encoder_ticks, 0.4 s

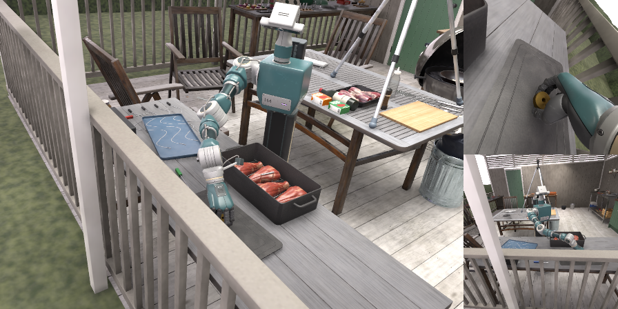R joints 71 1 -56 36 67 -59 -24, 730 75 25, -2 0 -100, 65 76 -1, 25, tips 15 26 124, 24 66 125, 6 65 125, -10 40 60, -21 40 54. Torso joints 625. Base. Camera 1690 469 888, -80 -32 -50, -42 90 8
2852,2058,1406,2461,2810,1382,1773,25,15,26,124,24,66,125,6,65,125,-10,40,60,-21,40,54,625,0,0,2048

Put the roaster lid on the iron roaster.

2909,2079,1384,2513,2831,1325,1829,11,18,56,112,21,50,120,5,52,119,-10,41,57,-21,41,52,625,0,0,2048
